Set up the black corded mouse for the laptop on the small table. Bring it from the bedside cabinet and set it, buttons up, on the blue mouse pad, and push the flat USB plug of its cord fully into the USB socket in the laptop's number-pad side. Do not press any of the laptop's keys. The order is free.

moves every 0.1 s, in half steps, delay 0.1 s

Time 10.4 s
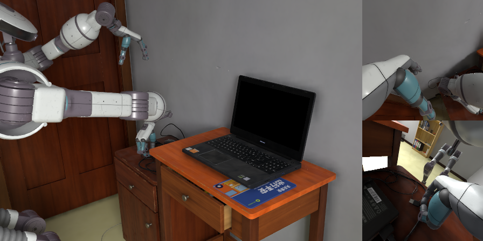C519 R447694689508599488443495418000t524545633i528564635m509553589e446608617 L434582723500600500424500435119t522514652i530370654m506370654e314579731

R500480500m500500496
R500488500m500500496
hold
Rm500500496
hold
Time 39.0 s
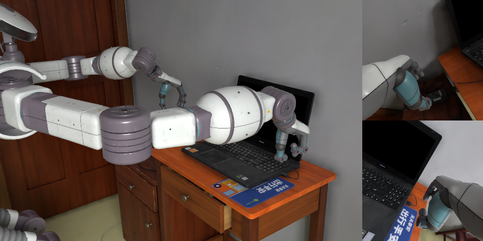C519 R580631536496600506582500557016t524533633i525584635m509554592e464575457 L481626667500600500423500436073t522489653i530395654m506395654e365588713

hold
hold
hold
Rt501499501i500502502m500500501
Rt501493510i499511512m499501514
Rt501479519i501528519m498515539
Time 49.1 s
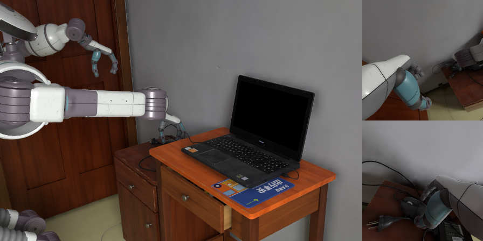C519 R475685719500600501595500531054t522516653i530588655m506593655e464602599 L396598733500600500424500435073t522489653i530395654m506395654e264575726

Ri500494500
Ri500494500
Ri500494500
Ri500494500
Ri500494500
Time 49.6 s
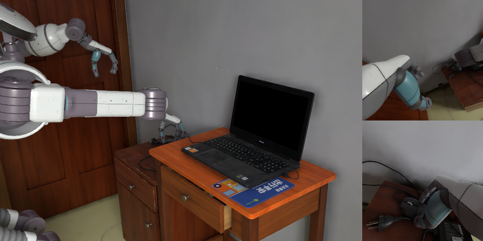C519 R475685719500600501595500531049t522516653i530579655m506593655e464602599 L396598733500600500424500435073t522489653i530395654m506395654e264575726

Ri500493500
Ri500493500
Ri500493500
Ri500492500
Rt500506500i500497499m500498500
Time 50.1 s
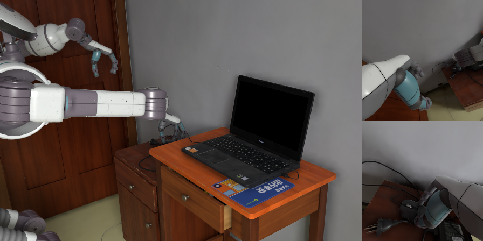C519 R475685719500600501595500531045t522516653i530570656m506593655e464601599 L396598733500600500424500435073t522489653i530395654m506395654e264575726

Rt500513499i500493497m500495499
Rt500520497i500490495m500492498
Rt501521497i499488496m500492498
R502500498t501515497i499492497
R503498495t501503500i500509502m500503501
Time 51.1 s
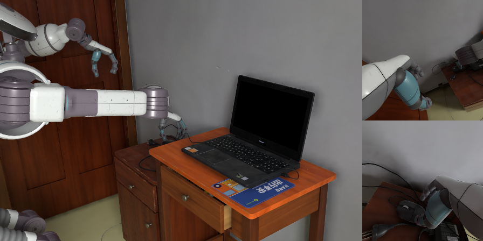C519 R476681718500600501595500531061t521516653i530594656m506602654e466599596 L396598733500600500424500435073t522489653i530395654m506395654e264575726

R503490495
hold
hold
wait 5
R498502500t500503500
R495510505500496500500i500497500m500497500
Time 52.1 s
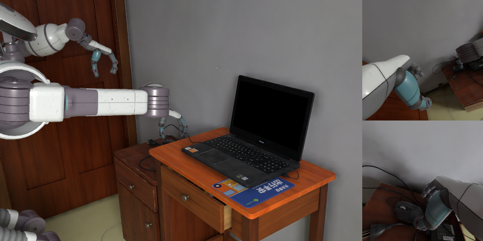C519 R477678716500600501595500531072t521512653i530604655m506604654e468598595 L396598733500600500424500435073t522489653i530395654m506395654e264575726

R492520510500490500500t500506500i500498500m500499500
R490532512500486500500t500501500i500499500e493510507
R488540513500486500500t500502500i500499500m500499500e492512510
R492540510500490500500t500498500
R495540505500494500500t500499500
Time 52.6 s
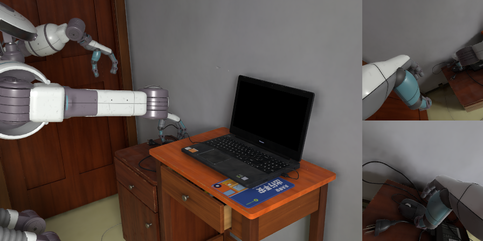C519 R474684719500600500592500539066t521516653i530602655m506603654e466600597 L396598733500600500424500435073t522489653i530395654m506395654e264575726

R498534502
R498528498
R500514500
R500508500
Rm500500501
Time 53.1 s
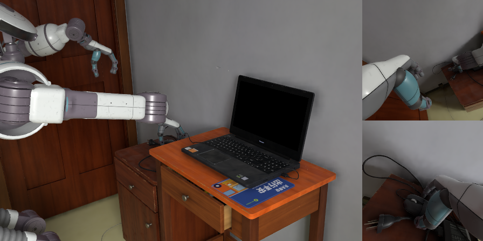C519 R474692720500600500591500541066t521515653i530601655m506601654e464605597 L396598733500600500424500435073t522489653i530395654m506395654e264575726

hold
R500504500t500502501i500498500m500499501
R500502500t500505501i500495500m500496501
R500498500t500505500m500495500
Ri500495500m500495500
Rt500504500i500495500m500495500
Rt500499500i500499500m500495500
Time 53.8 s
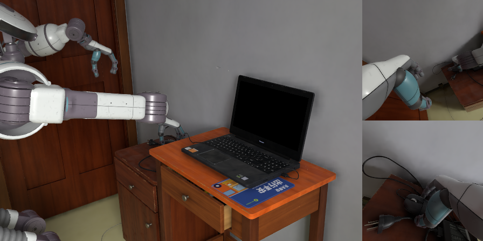C519 R474691720500600500591500541058t521519653i530597655m506597654e464605597 L396598733500600500424500435073t522489653i530395654m506395654e264575726

Rm500495500
Rm500495500
Rm500495500
Rt500504500i500497500m500499500
Rt500511499i500493499m500497499
Rt501519497i500489498m500495498
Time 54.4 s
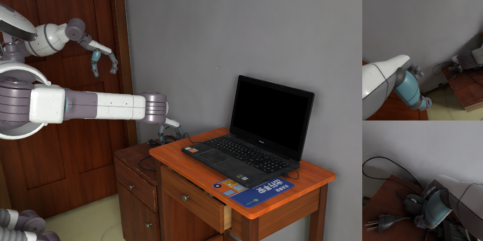C519 R474691720500600500591500541056t521517654i530595655m506593655e464605597 L396598733500600500424500435073t522489653i530395654m506395654e264575726

R500500500t501520497i500488498m500493498
Rt501520497i500488498m500493498
hold
hold
R500490500
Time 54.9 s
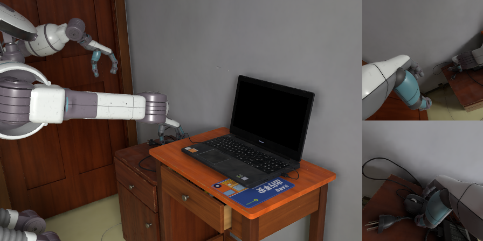C519 R474691720500600500591500541053t521520653i530594655m506593654e465605597 L396598733500600500424500435073t522489653i530395654m506395654e264575726

R500482500
R500474500e508480498
R500474500
R500472500
R500478500
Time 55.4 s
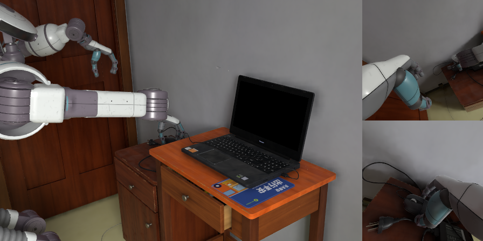C519 R474685720500600500591500541053t521520653i530594655m506593654e466601597 L396598733500600500424500435073t522489653i530395654m506395654e264575726

R502486500
hold
hold
R500486500
R500470500
R502448498e511470494
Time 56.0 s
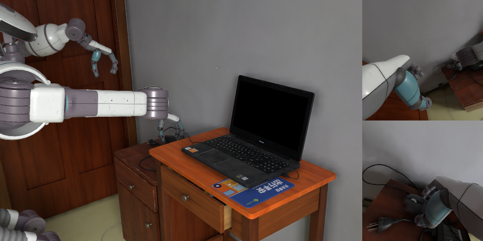C519 R474683719500600500591500541053t521520653i530594655m506593654e467600596 L396598733500600500424500435073t522489653i530395654m506395654e265575726

R502432491e516460489
R507418476500504500500e524456477
R512416459500508500500e531454463
R517416443500510500500e535454452
R520416439498512500500e534456446
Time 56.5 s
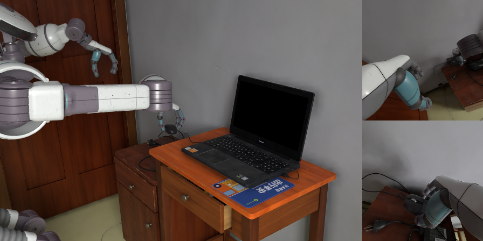C519 R476663713500600501593499537053t521520653i530594655m506593654e474588588 L396598733500600500424500436073t522489653i530395654m506395654e264575726

R522416436498512500500e532454446
R520418437498512502500e528454449
R521420432498512502500e527456443
R522426428498514500500e525460442
R527434421498516500500e524464438
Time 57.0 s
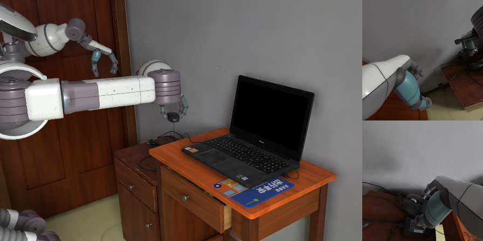C519 R481642696500600501596500527053t521520653i530594655m506593654e482577573 L396598733500600500424500436073t522489653i530395654m506395654e264575726

R528440417498518500500e522468436
R531450412498520500500e520474430
R530458408498520500500e518478429
R531468404496522503500e517484423
R533476403498522502500e514492428
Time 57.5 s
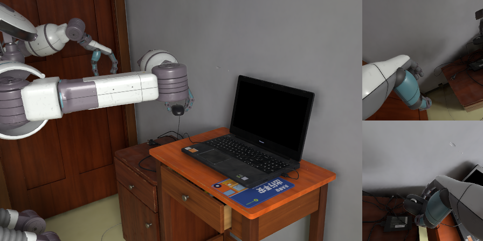C519 R488629676501600501599499513053t521520653i530594655m506593654e486571558 L396598733500600500424500436073t522489653i530395654m506395654e264575726

R530486410498522500500e512494428
R527492421498518500500e508496439
R520494441498514500500e504496458
R512498461498510500500e502496471
R506500480e500498492
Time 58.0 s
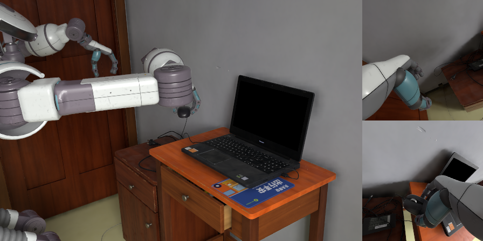C519 R495625654500600501600500495053t521520653i530594655m506593654e489569540 L396598733500600500424500435073t522489653i530395654m506395654e264575726

hold
R500500500498500500500
hold
hold
R500500500
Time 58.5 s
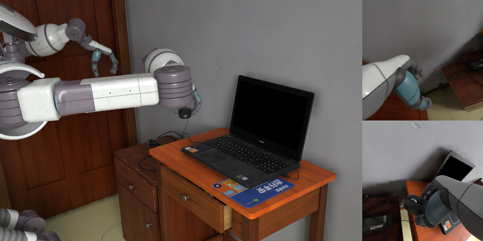C519 R496625652500600500600500494053t521520653i530594655m506593654e489569540 L396598733500600500424500436073t522489653i530395654m506395654e265575726

hold
R500502502
hold
hold
hold
R497500486500504500500
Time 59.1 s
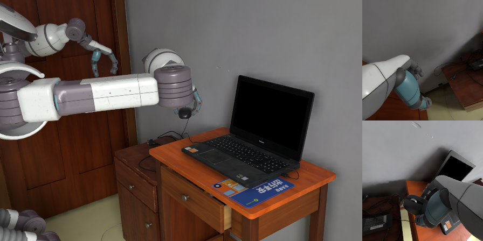C519 R496625652500600500600500494053t521520653i530594655m506593654e489569540 L396598733500600500424500435073t522489653i530395654m506395654e264575726

R498500470500508500500
R497500447500512500500
R498500429500516500500
R496502419500520500500e500500441
R497502415500522500500e498484439
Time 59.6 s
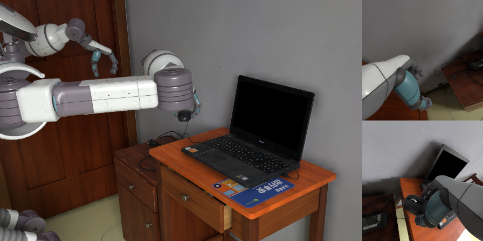C519 R495625640500600500599500484053t521520653i530594655m506593654e489571529 L396598733500600500424500435073t522489653i530395654m506395654e264575726

R499500414498522500500e496470433
R503502414498520500500e493462436
R507502417498520500500e491462437
R512502418498520502500e489480439
R516500419498520502500e489498437
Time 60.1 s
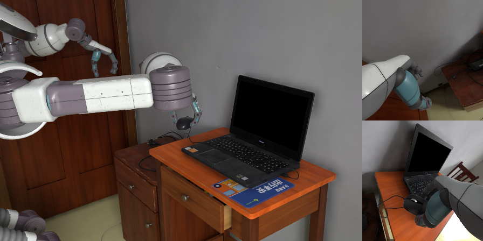C519 R496626618501600501594500466053t521520653i530594655m506593654e487563512 L396598733500600500424500436073t522489653i530395654m506395654e264575726

R518504421498518500500e488506433
R521504424498518500500e487508437
R526502427500518500500e484506442
R528502429500516500500e484506442 Le502500500
R531502430498516500500e483504446
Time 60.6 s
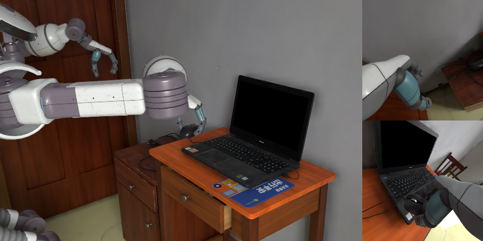C519 R501627600500600501588500452053t521520653i530594655m506593654e485565498 L396598733500600500424500436073t522489653i530395654m506395654e264574726

R533506432498516500500
R538502437500516500500
R535506434498514500500
R536502435498514498500
R534502436500514498500
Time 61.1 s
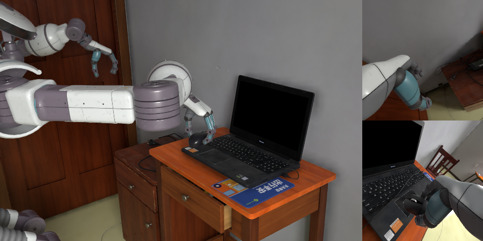C519 R510628582499600500580501440053t521520653i530593655m506593654e480567484 L396598733500600500424500436073t522489653i530395654m506395654e264574726

R532502438500514500500
R526502450500512500500e485500466
R520502467500508498500e490496480 Le504504501
R511500483
hold
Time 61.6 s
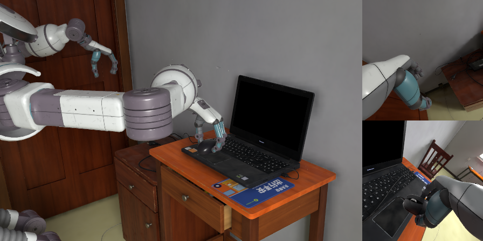C519 R517629568500600500573500432053t521520653i530593655m506593654e475569474 L395599733500600500424500435073t522489653i530395654m506395654e265576726

hold
hold
hold
hold
hold
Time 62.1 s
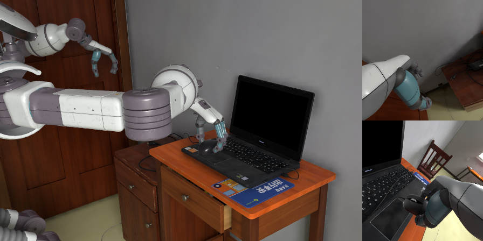C519 R518629568500600500573500432053t521520653i530593655m506593654e475568474 L396598733500600500424500436073t522489653i530395654m506395654e264575726

hold
R508500488500502500500
R515502472500504500500
R525504454500506502500
R531504443500506500500
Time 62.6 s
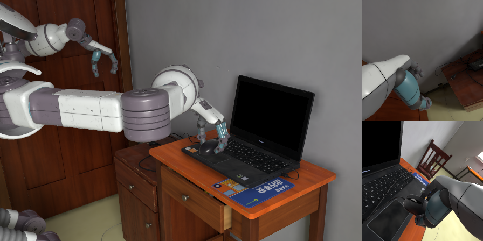C519 R520629564500600500572500430053t521520653i530593655m506593654e473569470 L396598733500600500424500436073t522489653i530395654m506395654e264575726

R536504435500508500500
R537504433500508500500
R539504433500508500500
R540502435500508498500
R538504435500508498500
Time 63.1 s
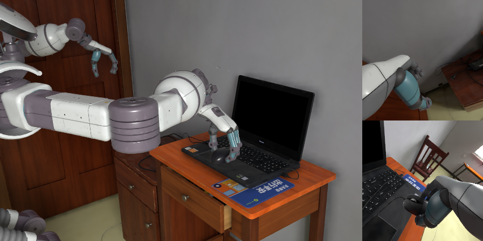C519 R529630549499600500567501426053t521520653i530593655m506593654e468571462 L396598733500600500424500435073t522489653i530395654m506395654e264575726

R537504433500508498500
R538508435500508500500
R536510437500508500500
R533516444500506498500
R532520446500506498500
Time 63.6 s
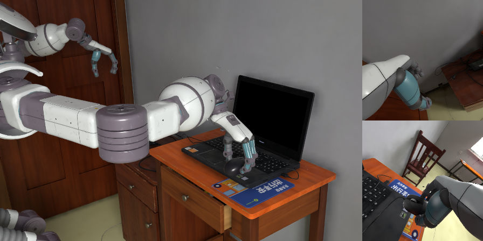C519 R539632532499600500562501421053t521520653i530593655m506593654e462573454 L396598733500600500424500435073t522489653i530395654m506395654e264575726

R529526453500506498500
R526528460500506498500
R522528467500506500500
R516524476
R510514488500502498500
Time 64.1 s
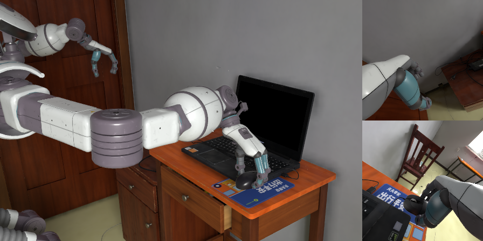C519 R546639520499600500558501418053t521520653i530593655m506593654e459574451 L396598733500600500424500435073t522489653i530395654m506395654e264575726

hold
hold
hold
hold
hold
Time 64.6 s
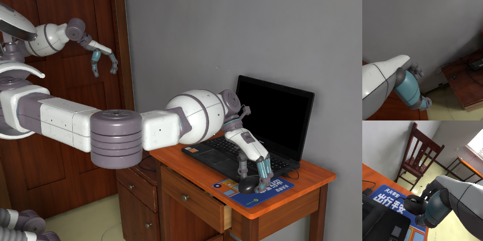C519 R548641519500600500557500418053t521520653i530593655m506593654e459574451 L396598733500600500424500435073t522489653i530395654m506395654e264575726

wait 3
R498508498500498500500
R497518496500496500500
R497524496500494500500
R500524498500494500500
R498520498500496500500
R500518498
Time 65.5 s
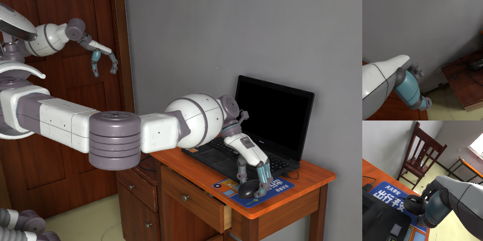C519 R547645518500600500560500420053t521520653i530593655m506593654e459575450 L396598733500600500424500435073t522489653i530395654m506395654e264575726

R500514500
R500512500t503519497m500493499
R500508500
hold
hold
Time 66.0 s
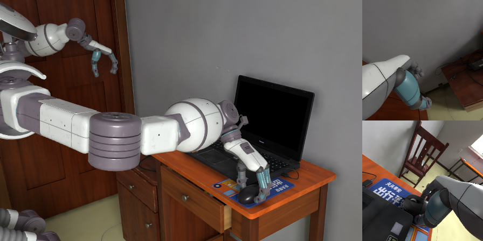C519 R547649518500600500561500420053t522520653i530594655m506592655e459576450 L396598733500600500424500435073t522489653i530395654m506395654e264575726

R500502500
R500506500
hold
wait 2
R500502500t500510499i500494499m500496499
R498500500t501500500i500499500m500499500
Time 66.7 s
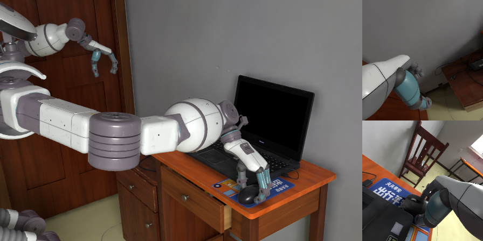C519 R547649518500600500561500420053t522520653i530594655m506592655e458576450 L396598733500600500424500435073t522489653i530395654m506395654e264575726

R500500498t500499500i500501500m500501500
hold
Rt499500500i500501500m500502500
R500498500t500499500i500502500
R500486500t500496500i500505500m500505500
